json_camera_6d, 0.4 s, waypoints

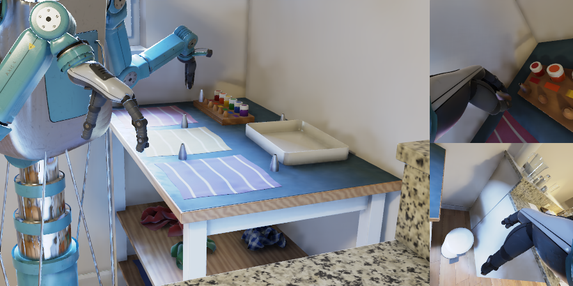R -179 -9 969, -2 95 31, 92 14 -37, 96, tips 15 -12 123, 21 106 124, 4 106 125. L -93 -221 2027, -3 91 41, 1 41 -91, 16, tips 16 -29 124, 21 -61 126, 4 -61 125. Base. Camera 508, 2 -95 -31
{"right": {"position": [-0.179, -0.009, 0.969], "rotation": [0.398, -0.273, 0.876, 0.917, 0.142, -0.373], "gripper": 0.096, "thumb": [0.015, -0.012, 0.123], "index": [0.021, 0.106, 0.124], "middle": [0.004, 0.106, 0.125]}, "left": {"position": [-0.093, -0.221, 2.027], "rotation": [1.000, 0.017, 0.024, 0.015, 0.406, -0.914], "gripper": 0.016, "thumb": [0.016, -0.029, 0.124], "index": [0.021, -0.061, 0.126], "middle": [0.004, -0.061, 0.125]}, "base": [0.000, 0.000, 0.000]}

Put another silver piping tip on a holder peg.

{"right": {"position": [-0.179, -0.009, 0.969], "rotation": [0.398, -0.273, 0.876, 0.917, 0.142, -0.373], "gripper": 0.096, "thumb": [0.015, -0.012, 0.123], "index": [0.021, 0.106, 0.124], "middle": [0.004, 0.106, 0.125]}, "left": {"position": [-0.059, -0.218, 2.013], "rotation": [0.890, 0.161, -0.426, -0.455, 0.358, -0.815], "gripper": 0.002, "thumb": [0.017, -0.040, 0.121], "index": [0.021, -0.053, 0.123], "middle": [0.004, -0.056, 0.123]}, "base": [0.000, 0.000, 0.000]}
